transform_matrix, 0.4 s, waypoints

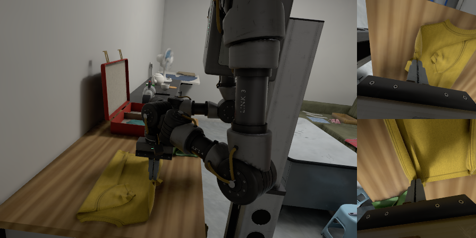R 279 -187 43, -6 0 -100, 100 3 -6, 2. L 249 112 102, -1 0 -100, 100 3 -1, 2. Base. Camera 154 781 520, 5 -95 -31, -99 -8 10
right matrix: -0.029 0.998 -0.063 0.279 1.000 0.029 0.003 -0.187 0.005 -0.063 -0.998 0.043; gripper: 0.002
left matrix: -0.027 1.000 -0.006 0.249 1.000 0.027 -0.001 0.112 0.000 -0.006 -1.000 0.102; gripper: 0.002
base: 0.000 0.000 0.000

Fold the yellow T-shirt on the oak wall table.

right matrix: -0.029 0.991 -0.134 0.296 1.000 0.030 0.002 -0.186 0.006 -0.134 -0.991 0.045; gripper: 0.000
left matrix: -0.027 0.998 -0.051 0.299 1.000 0.027 0.003 0.113 0.004 -0.050 -0.999 0.106; gripper: 0.001
